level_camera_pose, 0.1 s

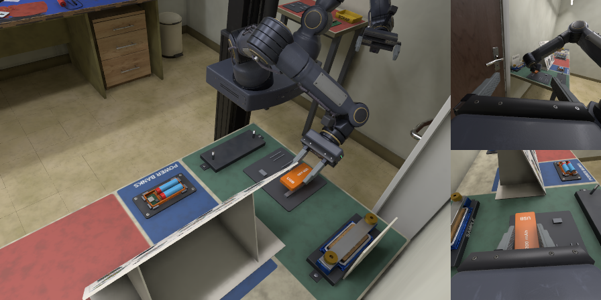R 254 633 580, -62 59 -52, -64 0 77, 46. L 541 444 979, -39 7 -92, -92 0 39, 110. Camera 690, 5 69 72, 100 -7 0
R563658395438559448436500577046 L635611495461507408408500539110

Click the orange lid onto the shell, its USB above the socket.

R553655396438559448436500577036
